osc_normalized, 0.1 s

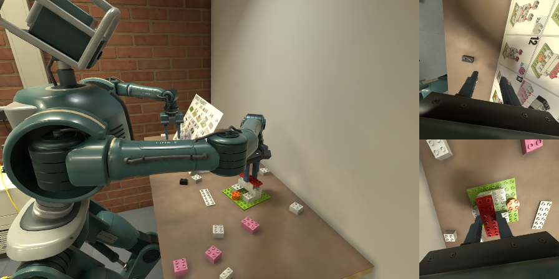R 550 -27 836, 1 0 -100, -96 -26 -1, 31. L 334 402 856, 0 0 -100, 100 -5 0, 48. Base. Camera 191 -659 1287, 28 88 -39, 95 -30 0

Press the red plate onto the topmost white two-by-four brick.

[0.000, 0.000, 0.038, 0.000, 0.000, 0.000, 0.63, 0.000, 0.000, 0.000, 0.000, 0.000, 0.000, 0.12, 0.000, 0.000, 0.000]
